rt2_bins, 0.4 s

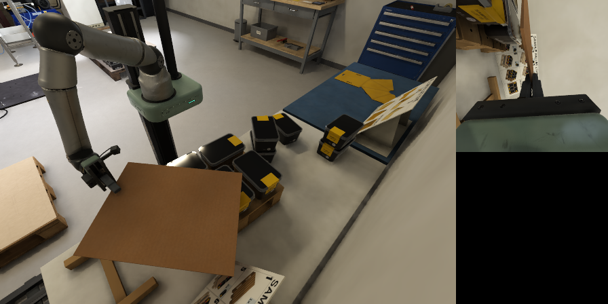R 453 -370 968, 99 16 -1, 1 0 100, 2. Base. Camera 921 -353 1484, -51 47 -73, 68 74 0

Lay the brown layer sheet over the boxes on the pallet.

0 150 159 131 128 128 183 255 128 128 128
